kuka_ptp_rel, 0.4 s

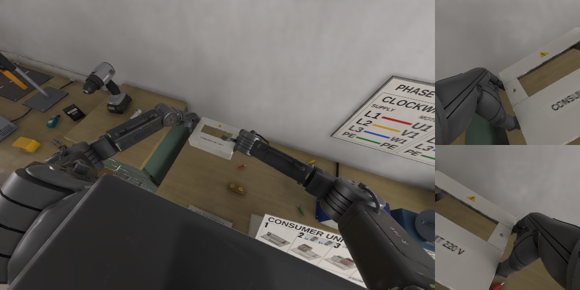R joints 51 9 -85 81 15 -64 91, 515 94 942, 1 25 -97, 100 -3 0, 45, tips 8 1 105, 10 79 105, 5 37 60, -8 34 53, -18 33 48. L joints 14 52 -30 93 50 -43 26, 520 302 944, 0 -26 -97, -100 1 -1, 41, tips 8 -4 105, 10 -77 106, 5 -37 56, -8 -35 50, -18 -34 45. Torso joints 897. Base. Head 22 58. Camera 118 28 1553, 49 20 -85, 38 -93 0

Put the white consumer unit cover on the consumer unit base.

R: PTP_REL {A1 0.01, A2 0.14, A3 0.10, A4 0.15, A5 0.05, A6 -0.04, A7 -0.09}
R: GRIP(49.9)
R: SET_middle({middle_x 0.0, middle_y -0.1, middle_z 1.6})
R: SET_ring({ring_x 0.0, ring_y 0.0, ring_z 1.0})
R: SET_little({little_x 0.6, little_y -0.3, little_z 1.2})
L: GRIP(47.5)
L: SET_thumb({thumb_x 0.8, thumb_y 4.8, thumb_z -0.3})
L: SET_index({index_x -0.1, index_y -4.5, index_z -1.0})
L: SET_middle({middle_x 0.0, middle_y 0.0, middle_z 3.1})
L: SET_ring({ring_x -0.2, ring_y -0.4, ring_z 1.4})
L: SET_little({little_x 0.6, little_y 1.0, little_z 2.6})
